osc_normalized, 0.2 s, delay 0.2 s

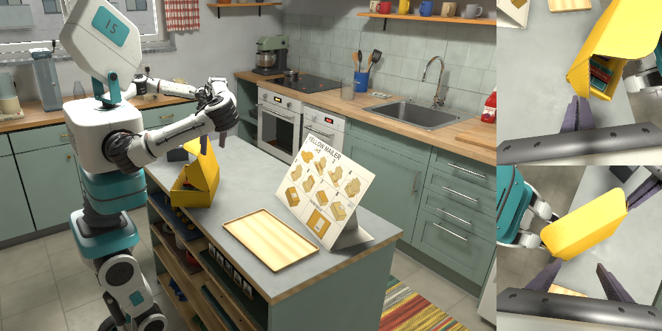R 416 -78 243, -3 16 -99, 97 24 1, 86. L 500 157 131, -16 -34 -93, -99 5 15, 5. Base. Camera -203 -1300 808, 49 76 -43, 84 -54 0

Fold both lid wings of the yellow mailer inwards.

[-0.034, 0.202, -0.033, -0.006, -0.002, -0.021, -0.35, 0.032, -0.237, -0.134, 0.014, 0.048, 0.034, 0.99, 0.000, 0.000, 0.000]
